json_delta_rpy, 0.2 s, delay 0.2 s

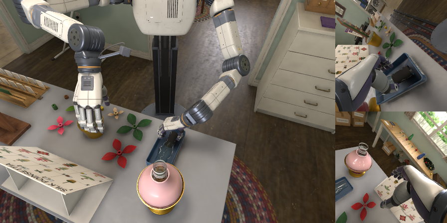R 645 -178 358, 0 3 -100, 100 0 0, 89, tips 15 -5 124, 21 99 125, 4 98 125, -12 99 122, -28 99 105. L 531 39 75, 18 -7 -98, 38 93 0, 53, tips 15 -13 125, 21 -81 126, 4 -81 125, -12 -81 122, -27 -85 109. Base. Camera 1022 17 829, -64 0 -77, -1 100 1

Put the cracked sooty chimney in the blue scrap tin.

{"left": {"position": {"x": 1.2, "y": 29.7, "z": 34.5}, "grip": 0.82, "little": {"little_x": -0.4, "little_y": -1.1, "little_z": -0.4}}}
